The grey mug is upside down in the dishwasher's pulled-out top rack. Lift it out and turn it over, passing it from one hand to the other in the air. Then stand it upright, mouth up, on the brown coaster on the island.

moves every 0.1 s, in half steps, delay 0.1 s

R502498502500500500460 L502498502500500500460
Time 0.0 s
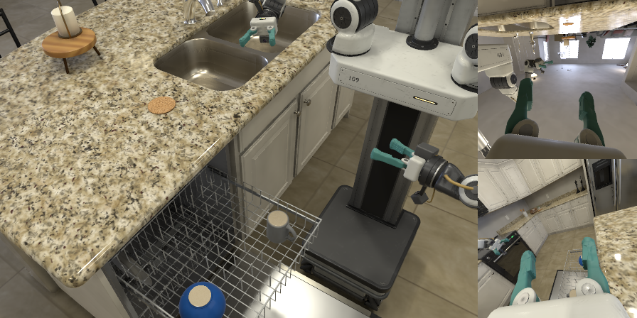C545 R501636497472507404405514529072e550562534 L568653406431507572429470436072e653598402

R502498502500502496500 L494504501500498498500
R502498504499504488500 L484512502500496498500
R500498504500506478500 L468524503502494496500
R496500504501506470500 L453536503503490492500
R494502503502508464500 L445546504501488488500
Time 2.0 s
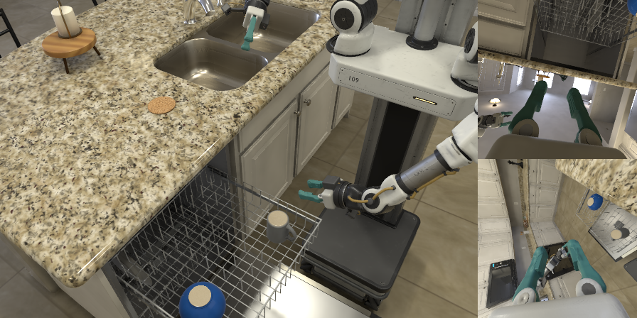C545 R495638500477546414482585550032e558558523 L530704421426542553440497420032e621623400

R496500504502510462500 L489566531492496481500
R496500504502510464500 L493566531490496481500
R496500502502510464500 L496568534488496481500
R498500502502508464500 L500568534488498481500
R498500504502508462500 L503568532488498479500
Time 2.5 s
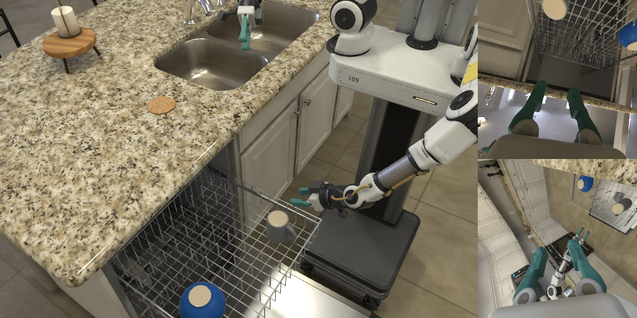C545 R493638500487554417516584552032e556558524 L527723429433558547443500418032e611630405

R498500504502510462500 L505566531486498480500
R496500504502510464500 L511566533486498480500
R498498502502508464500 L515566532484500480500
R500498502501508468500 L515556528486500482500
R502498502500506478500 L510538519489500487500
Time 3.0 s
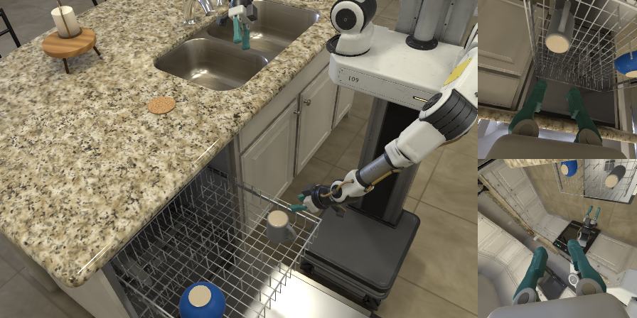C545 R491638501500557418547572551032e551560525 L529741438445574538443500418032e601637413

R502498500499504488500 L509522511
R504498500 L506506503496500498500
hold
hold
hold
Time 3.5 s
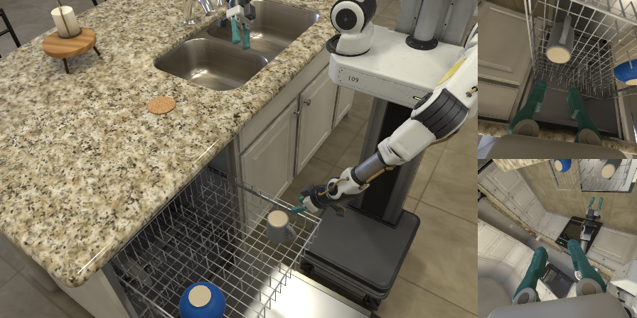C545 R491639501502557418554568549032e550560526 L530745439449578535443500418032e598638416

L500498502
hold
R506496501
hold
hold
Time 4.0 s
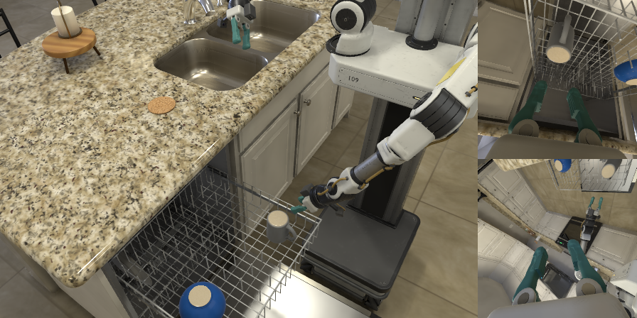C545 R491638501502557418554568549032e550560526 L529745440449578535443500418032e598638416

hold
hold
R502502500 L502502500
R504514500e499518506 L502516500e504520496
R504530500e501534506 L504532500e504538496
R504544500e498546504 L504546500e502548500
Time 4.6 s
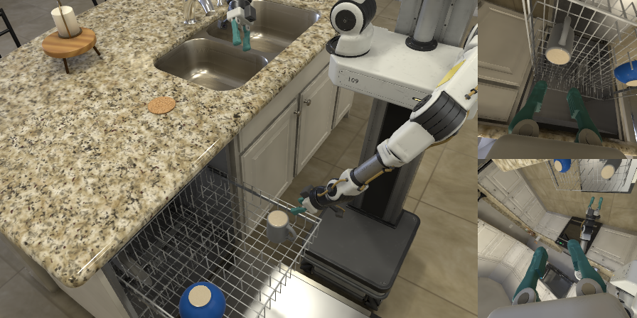C545 R491640501502557418554568549032e550561526 L529747440449578535443500418032e598640416

R502552500e494546503 L502552500e498552504
R502548500e494546503 L502548500e498550504
R502540500e500542502 L502538500e500542500
R504536500e500542500 L502536500e500540500
R504538500e500542500 L502538500e500540500
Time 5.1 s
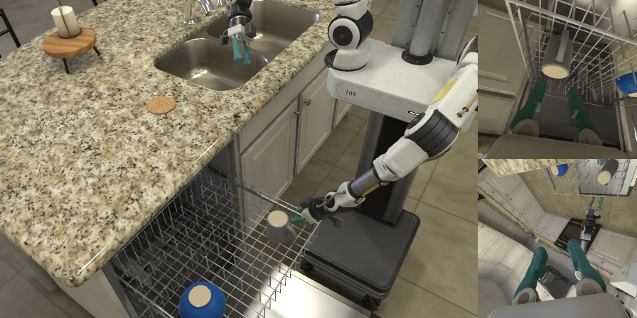C545 R491653501502557418554568549032e549573527 L530759440449578535443500418032e599653416

R504538500e500542500 L502540500e498542500
R504532500e504540496 L502532500e500534498
R504516500e507528495 L502516500e500520496
hold
hold
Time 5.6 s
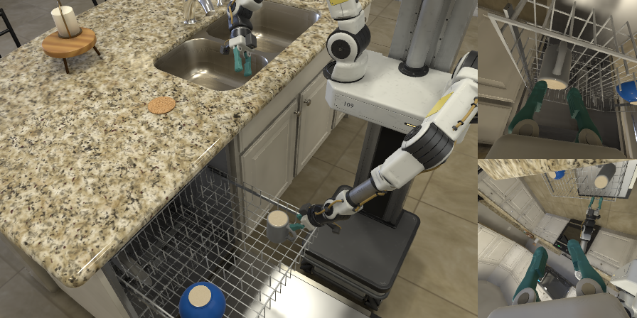C545 R491661501502557418554568549032e550583527 L529768440449578535443500418032e599662416

hold
hold
L498514504
L495528508
L495542510
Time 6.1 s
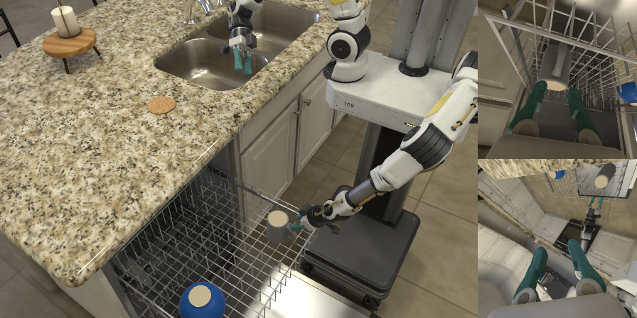C545 R491661501502557418554568549032e550583527 L529770440449578535443500418032e598662416

L495548510
L493548509
L491544509
L491536509
L491528509
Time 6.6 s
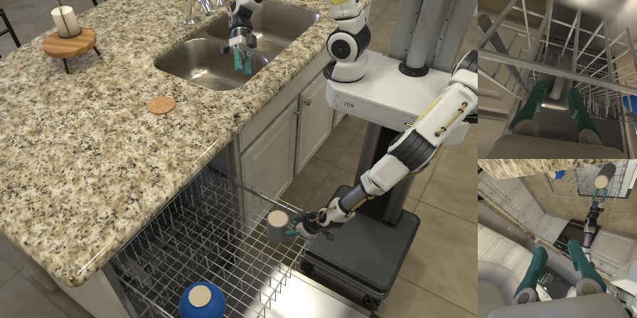C545 R491661501502557418554568549032e550583527 L527782442449578536443500418032e595674425

L493516505
L496508504
L500504502
hold
hold
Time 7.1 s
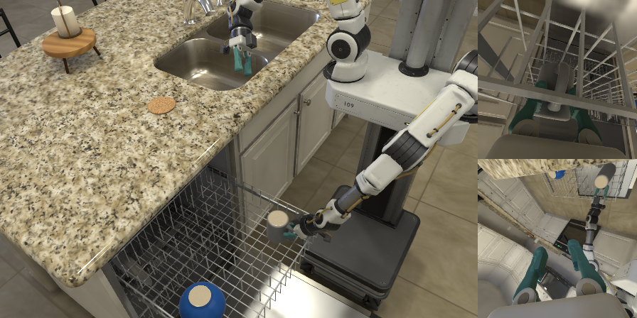C545 R491661501502557418554568549032e550583527 L525786444449578535443500418032e595679431

L502498500500500500468
hold
hold
hold
hold
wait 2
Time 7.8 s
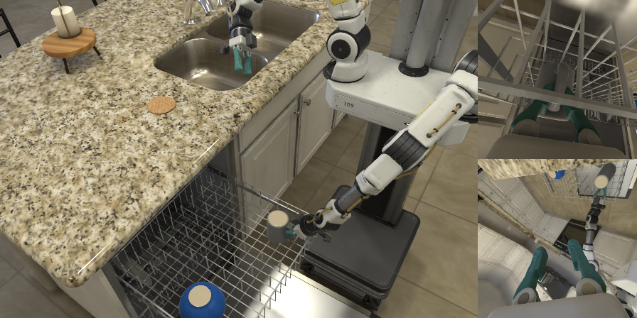C545 R491661501502557418554568549032e550583527 L525786444449578535443500418006e594680431

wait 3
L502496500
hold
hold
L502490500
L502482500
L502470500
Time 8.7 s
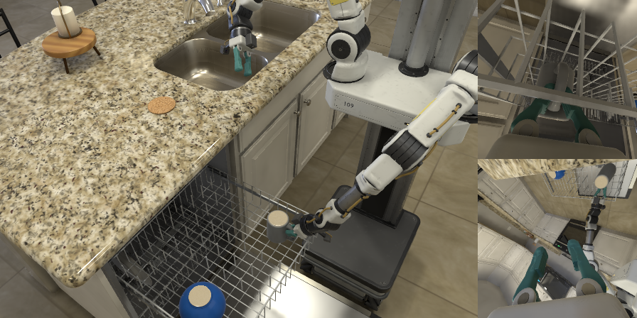C545 R491661501502557418554568549032e550583527 L525785444449579535443500418006e594679430

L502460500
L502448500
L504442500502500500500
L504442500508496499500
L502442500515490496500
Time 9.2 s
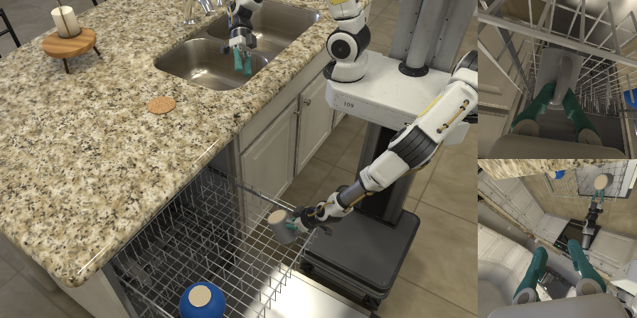C545 R491661501502557418554568549032e550583527 L525775444449579535443500418009e595668422

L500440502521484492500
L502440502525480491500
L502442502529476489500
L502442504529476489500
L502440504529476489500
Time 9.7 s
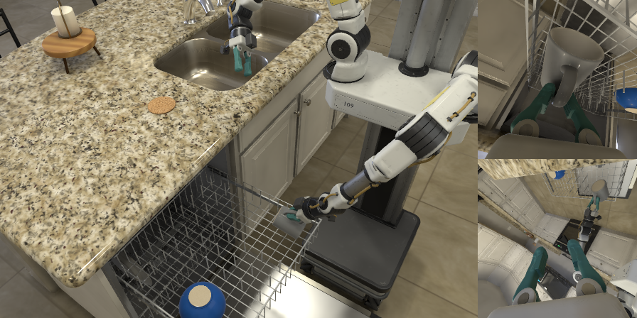C545 R491661501502557418554568549032e550583527 L525760444448575541457520412008e595655418

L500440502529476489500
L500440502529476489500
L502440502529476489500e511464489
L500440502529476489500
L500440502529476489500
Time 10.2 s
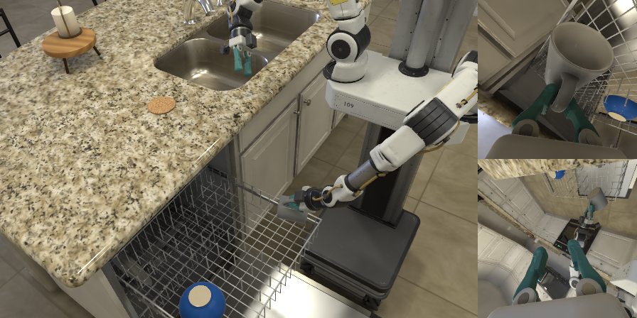C545 R491661501502557418554568549032e550583527 L525746444446569548478544413002e596643416

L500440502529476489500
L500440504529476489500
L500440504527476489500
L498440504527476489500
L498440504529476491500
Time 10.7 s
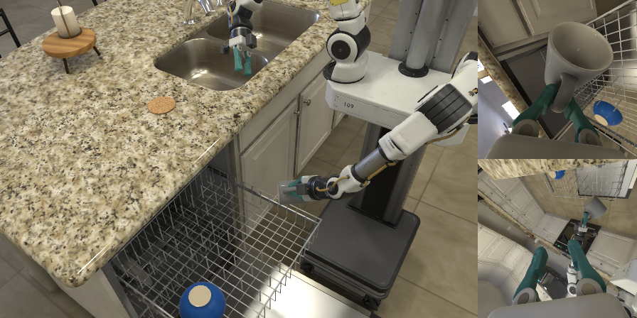C545 R491661501502557418554568549032e551583526 L524730445441562553506568427002e599633415

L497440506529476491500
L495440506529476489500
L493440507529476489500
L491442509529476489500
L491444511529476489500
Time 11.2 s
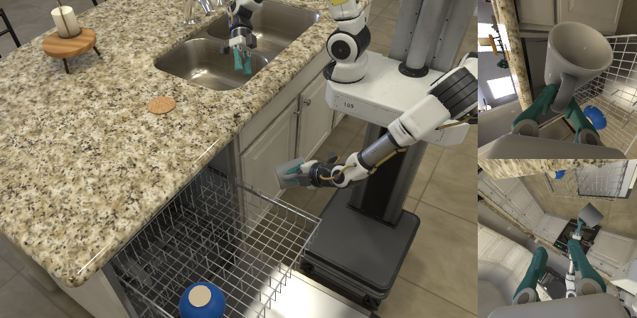C545 R491661501502557418554568549032e551583526 L523714446435554554527583451002e603623415

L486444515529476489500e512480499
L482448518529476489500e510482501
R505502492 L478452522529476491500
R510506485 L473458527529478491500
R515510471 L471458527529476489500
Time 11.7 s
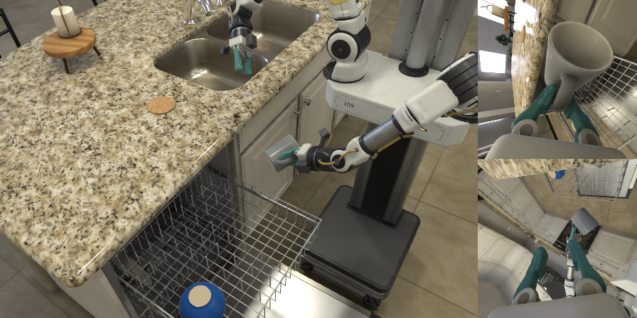C545 R491661501502557418554568549032e550583526 L518701450428547552544588482001e606617416

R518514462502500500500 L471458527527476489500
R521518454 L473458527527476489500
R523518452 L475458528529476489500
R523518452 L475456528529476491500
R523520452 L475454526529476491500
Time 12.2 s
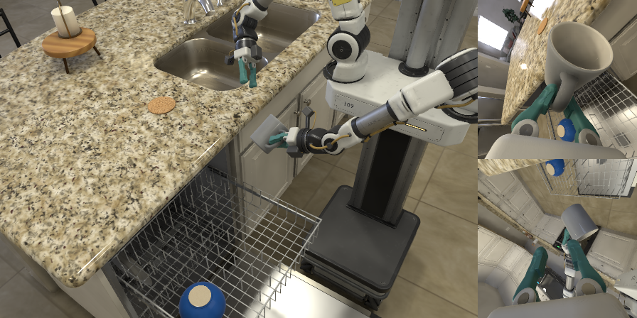C545 R495666490503558418554568550032e552582524 L510691457422542546554583515001e605615418

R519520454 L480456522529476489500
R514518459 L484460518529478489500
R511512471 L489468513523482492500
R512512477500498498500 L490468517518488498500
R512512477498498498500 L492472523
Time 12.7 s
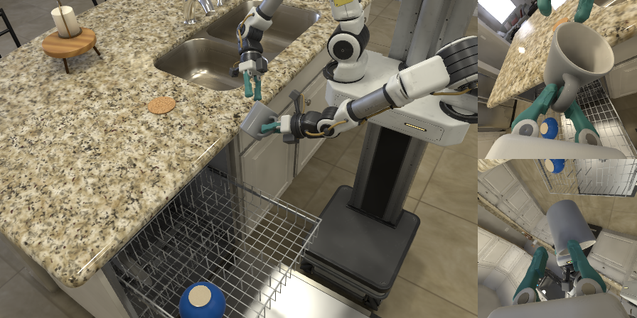C545 R498670481502558419554568550031e551582522 L505683460418542538556571543002e605610423

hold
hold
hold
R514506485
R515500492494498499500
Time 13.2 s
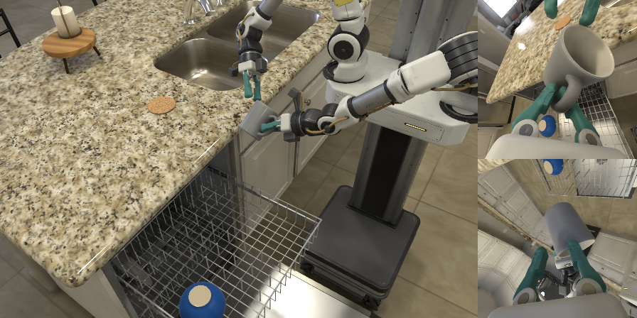C545 R498670481502560420554567552031e551582521 L505682460418543537556569545002e605609423

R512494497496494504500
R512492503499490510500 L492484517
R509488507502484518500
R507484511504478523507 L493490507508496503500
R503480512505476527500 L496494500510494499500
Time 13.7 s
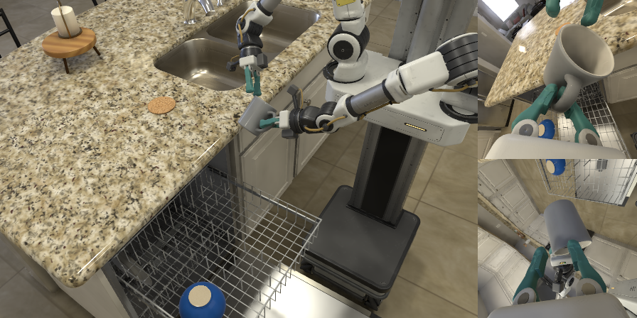C545 R499667484504562422541571558032e554581520 L503680463417540539555568548001e604610423

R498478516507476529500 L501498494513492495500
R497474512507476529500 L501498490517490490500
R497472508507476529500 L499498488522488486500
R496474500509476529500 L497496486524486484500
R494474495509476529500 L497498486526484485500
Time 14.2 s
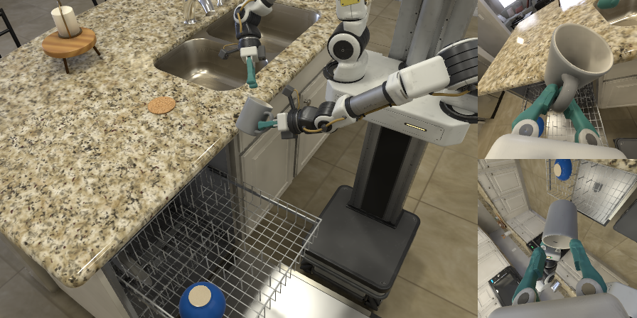C545 R497662486503568427508573568038e559580518 L502680461417542537556555562000e605611422

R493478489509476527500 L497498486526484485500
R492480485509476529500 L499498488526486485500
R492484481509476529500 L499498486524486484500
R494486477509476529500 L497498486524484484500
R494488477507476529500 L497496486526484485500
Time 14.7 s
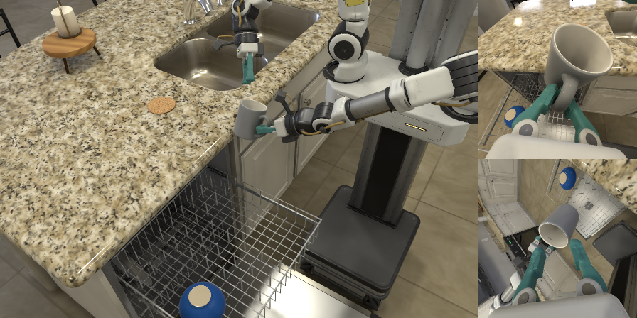C545 R495657482501575433475565572038e563579515 L501681457419546535552531580000e606615417

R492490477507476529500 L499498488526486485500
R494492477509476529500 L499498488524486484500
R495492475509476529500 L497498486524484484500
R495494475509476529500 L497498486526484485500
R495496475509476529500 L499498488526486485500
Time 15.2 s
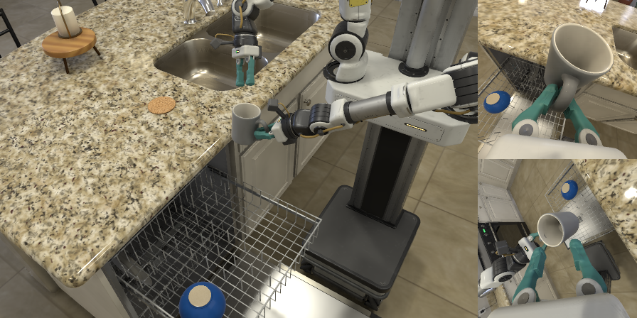C545 R492655476495579439444548567038e566579513 L499681453421551535543504590000e607618415

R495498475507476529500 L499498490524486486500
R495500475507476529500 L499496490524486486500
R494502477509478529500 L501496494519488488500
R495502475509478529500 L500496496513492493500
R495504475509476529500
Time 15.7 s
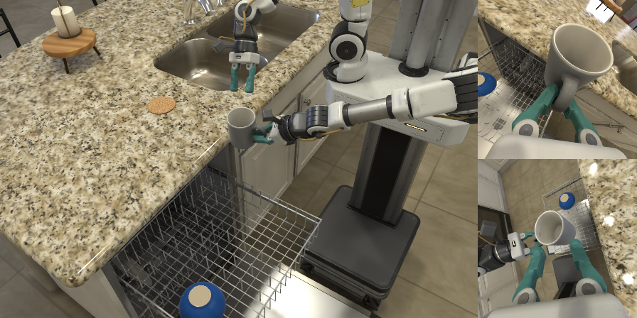C545 R490656469486581443421525555038e567579512 L498681451424554536530481593000e607621413

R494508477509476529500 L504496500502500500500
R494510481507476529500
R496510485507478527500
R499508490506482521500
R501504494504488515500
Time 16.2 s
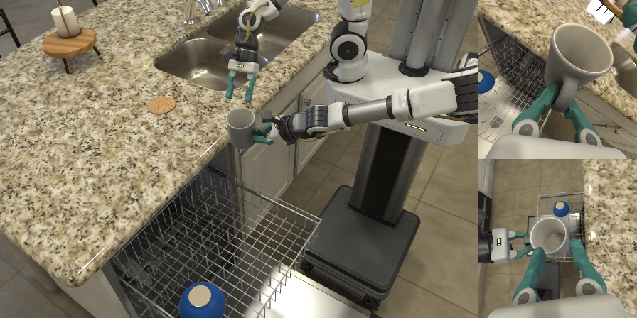C545 R487659464478581446407500537038e566579512 L498681450424554536530479593000e607621413

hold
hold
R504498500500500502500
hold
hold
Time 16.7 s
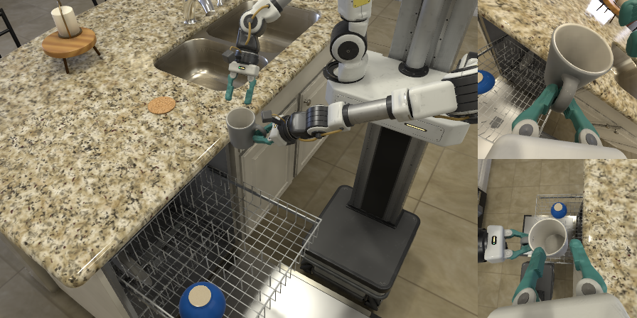C545 R487659463476581446406495534038e566579512 L498681451424554536530479593000e607621413

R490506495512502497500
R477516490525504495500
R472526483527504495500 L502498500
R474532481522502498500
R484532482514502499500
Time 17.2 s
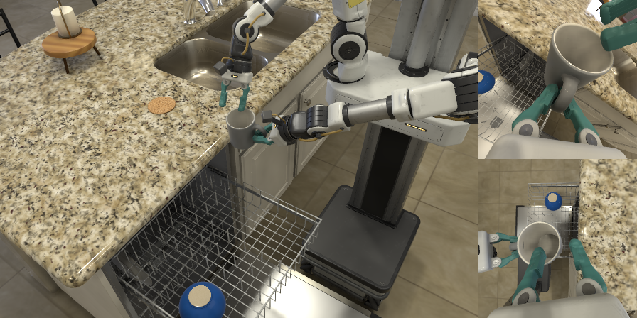C545 R482664460478589459406493534038e558580513 L498681450424554536530479593000e607621413

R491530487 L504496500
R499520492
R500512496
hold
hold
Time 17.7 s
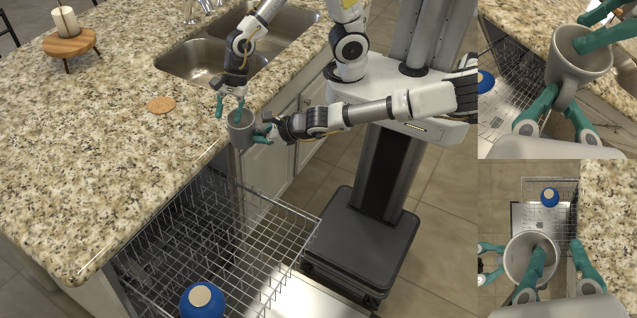C545 R480670458478590463407491535038e549583511 L498681450424554536530479593000e607621413

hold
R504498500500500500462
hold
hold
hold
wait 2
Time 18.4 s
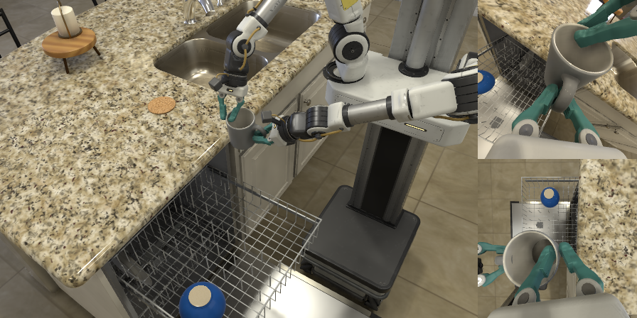C545 R480670457478590463407491535004e549583511 L498681450424554536530479593000e607621413

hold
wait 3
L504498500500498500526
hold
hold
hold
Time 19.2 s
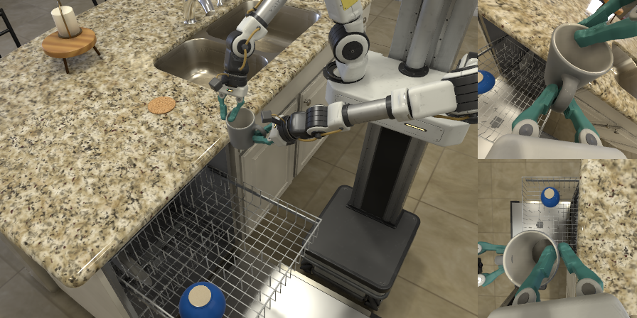C545 R480671457478590463406491534003e549583511 L498681450424555536530479593000e607621413

hold
L504498500500500500500
hold
hold
L512490497
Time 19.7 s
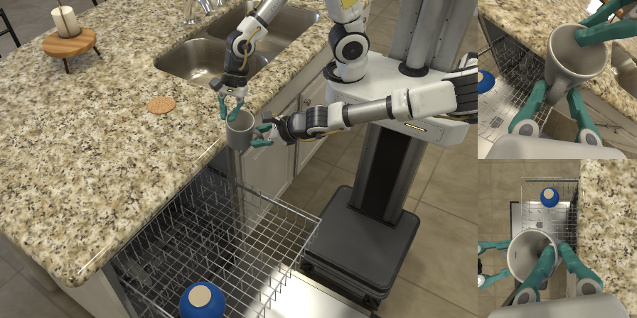C545 R480671457478590463407491535003e549583511 L498681450424555536530479593032e607621413

L527480489
L550466479
L571452471
R499494508500502502500 L584444467
R488490519498506502500e503498494 L586444465
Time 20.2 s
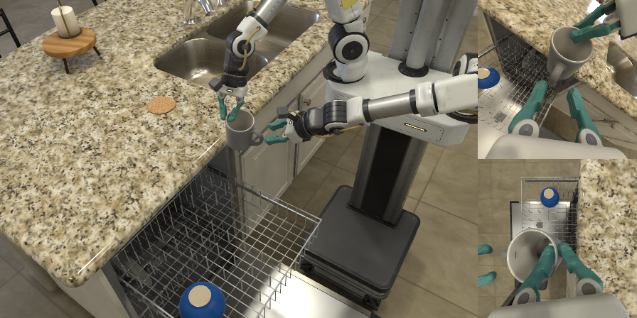C545 R479671457478590463407491535003e549583511 L508675446424555536529479593032e617616410

R472486537496514502500 L582448468
R456484556494520501500 L569456473
R442484572494522503500 L552466481
R435484580494524503500 L535476488
R433486583494524503500 L521486494
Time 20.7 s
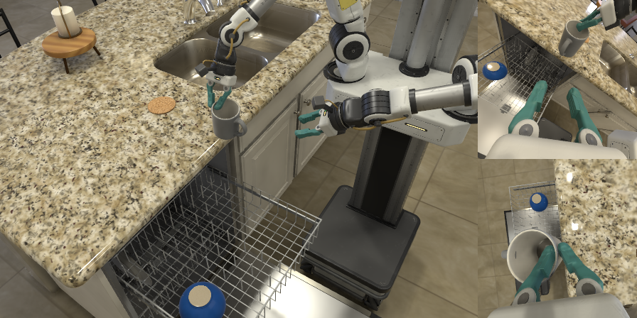C545 R468668470470588463413491549003e549583512 L527663438424555536529479593032e639611407

R433490583494524503500
R433492583494524503500
R433494583493524505500
R435498582493524505500
R435502582494524503500
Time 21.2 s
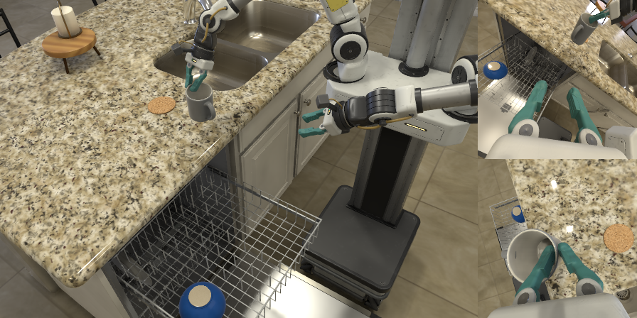C545 R450667492460585466426492567003e541586517 L528662438424555536529479593032e642611407

R437506580494526503500
R444510574494526503500
R460510558494520503500
R473508541496514504500
R488502523498510504500
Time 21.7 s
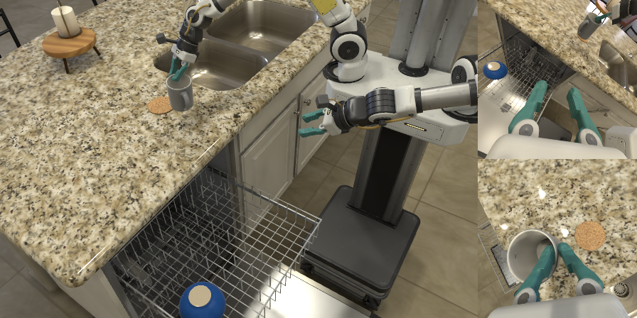C545 R435670511452582471441494581003e531592521 L528662438424555536529479593032e642611406

hold
R504496500
hold
hold
R493498511498500498500
R484500522496502498500e480516498
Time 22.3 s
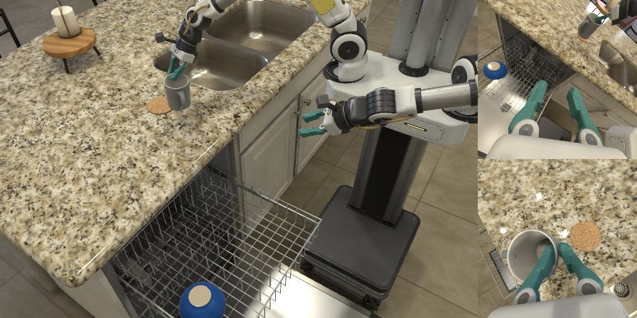C545 R434670512450582472444494583003e530593522 L529662438424555536530479593032e642611406

R472504535496504500500
R463506542496506500500
R459508550496506498500
R459512550496506498500
R461518548496506500500
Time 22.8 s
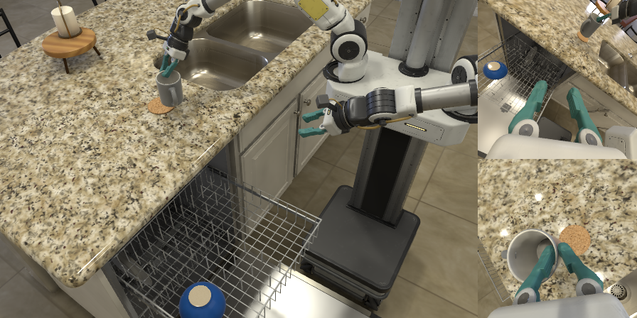C545 R425673522451582471447498585003e522600524 L528662438424555536529479593032e642611406

R463522546494506499500
R468524541494506499500
R475528531496506498500
R483530524496508498500
R488528517496508500500
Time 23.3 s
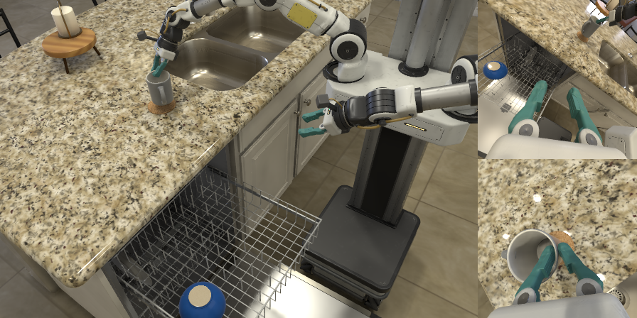C545 R415680532451582471451502587003e513613529 L528662438424555536529479593032e642611406

R495524512496506500500
R499518506496506498500
R502514502496504498500
R502506500496502500500
hold
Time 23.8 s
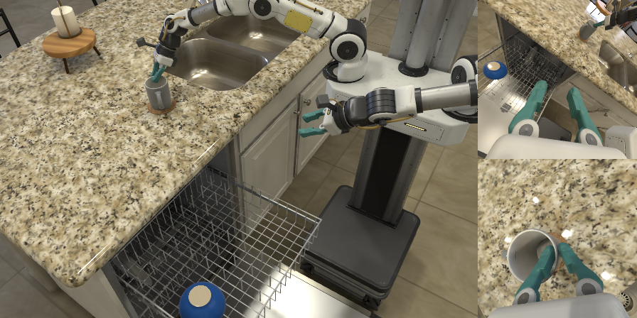C545 R412687535451582471456505590003e510619530 L528662438424555536530479593032e642611406

hold
R504502498
hold
R502496500
hold
hold
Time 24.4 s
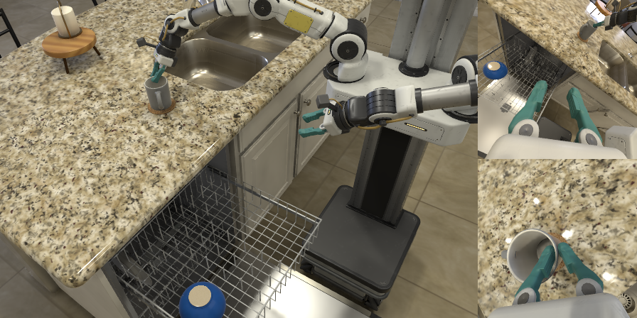C545 R412687535450582470456506590003e510620530 L529662438424555536530479593032e642611406

R504496500
hold
hold
hold
hold
R504496500500500500532
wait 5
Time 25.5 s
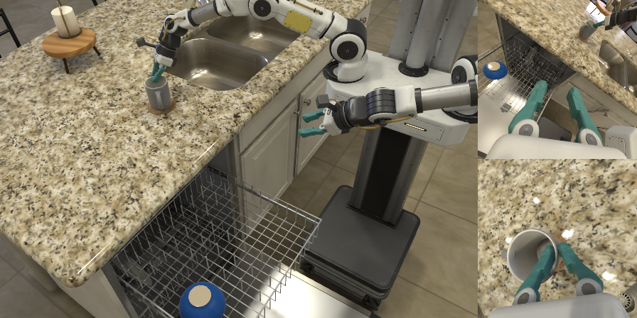C545 R412687535451582470456506590006e510619530 L529662438424555536530479593032e642611406

hold
hold
hold
R506492501
R510482503
R517462508
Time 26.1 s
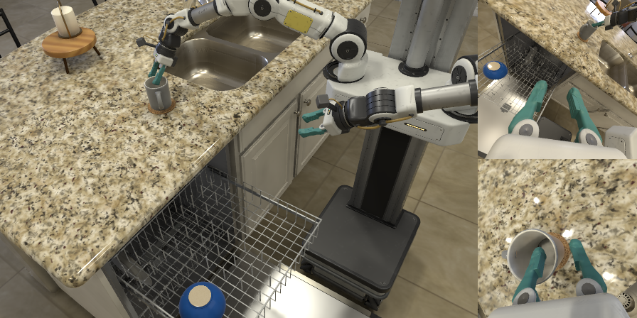C545 R412686535451582470456506590038e510619530 L528662438424555536530479593032e642611406

R525440513
R534426518
R542422523
R551424530
R559432534
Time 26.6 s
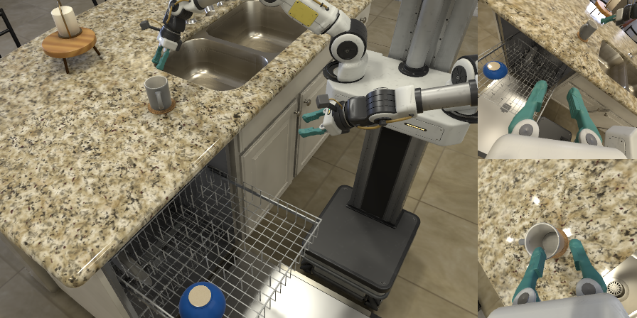C545 R419672539451582470456506590038e517608530 L529662438424555536530479593032e642611406

R566444537
R572456542
R570470542
R562480537
R547488527e529480509
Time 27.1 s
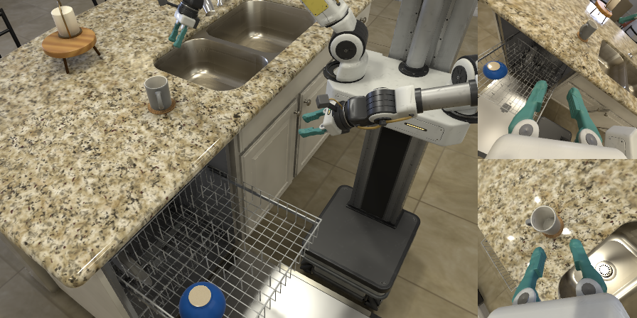C545 R435659548450582471456506590038e530595531 L529662438424554536530479593032e642611406

R534494520e521488508
R519498512
R510498505
hold
hold
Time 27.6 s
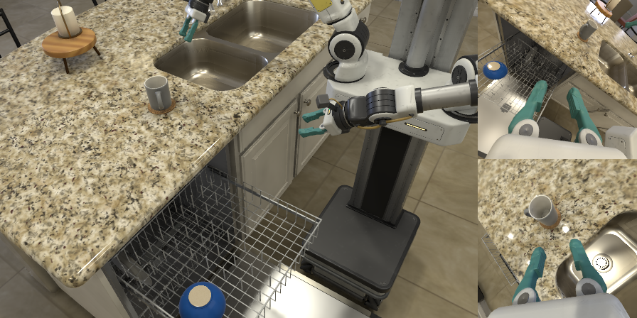C545 R442657553451582470456506590038e534592532 L529662438424555536530479593032e642611406

hold
hold
hold
hold
hold
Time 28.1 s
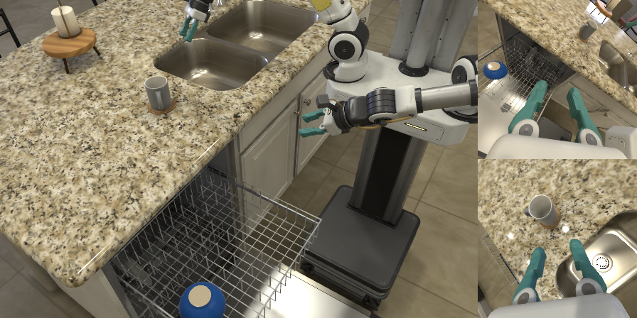C545 R443657553451582470456506590038e534592532 L529662438424555536530479593032e642611406

hold
hold
hold
hold
hold
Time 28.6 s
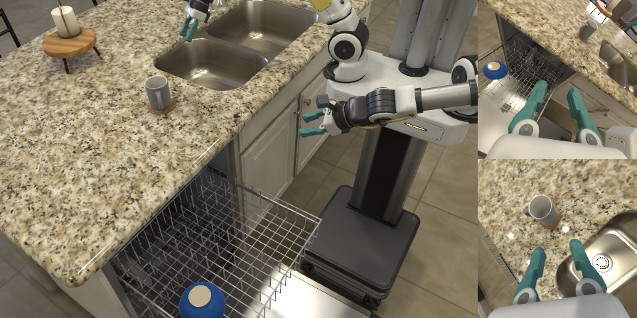C545 R443657553451582470456506590038e534592532 L529662438424555536530479593032e642611406

done
